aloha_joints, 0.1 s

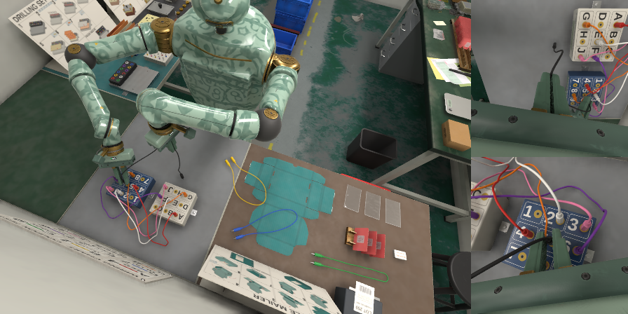R joints 102 46 -104 100 -126 51 -159, 626 -178 83, 53 30 -79, 50 -86 1, 11. L joints 113 7 -82 81 -124 126 108, 494 -12 239, 0 0 -100, 98 -21 0, 2. Torso joints 258. Base. Camera 761 273 875, -44 -11 -89, -36 93 6
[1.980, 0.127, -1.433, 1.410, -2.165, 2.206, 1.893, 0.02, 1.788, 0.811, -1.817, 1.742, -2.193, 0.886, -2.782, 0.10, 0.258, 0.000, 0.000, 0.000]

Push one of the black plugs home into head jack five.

[1.980, 0.127, -1.434, 1.407, -2.165, 2.205, 1.891, 0.00, 1.776, 0.807, -1.818, 1.735, -2.200, 0.875, -2.776, 0.00, 0.258, 0.000, 0.000, 0.000]
